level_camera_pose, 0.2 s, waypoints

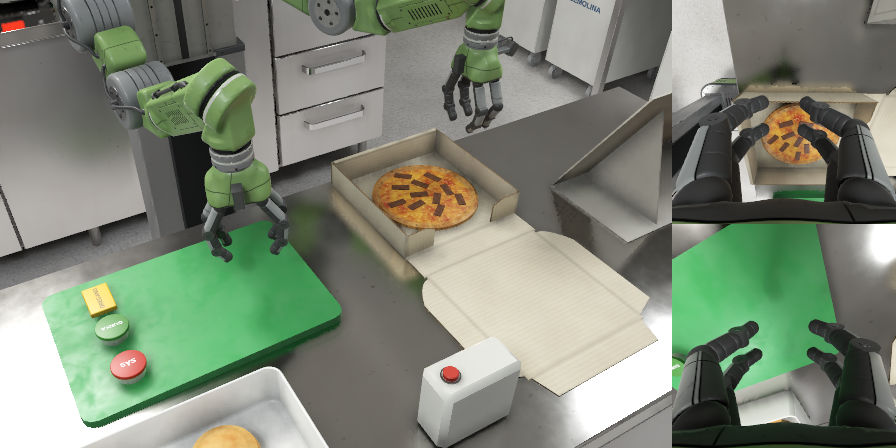R -133 680 788, 7 100 -1, 99 -7 15, 55, tips 18 -35 146, 18 35 146, -18 36 146, -18 -36 146. L 252 659 1126, 0 100 0, 49 0 -87, 34, tips 18 25 147, 18 -25 147, -18 -26 147, -18 25 147. Base. Camera 780, 0 63 77, 100 0 0
R467670447507600499599493515055t500500500i500500500m500500500r500500500 L563665531500600500549500413034t500500500i500500500m500500500r500500500 B500500500

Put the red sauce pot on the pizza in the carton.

R458670437505600500597495522055m500499500r500499500
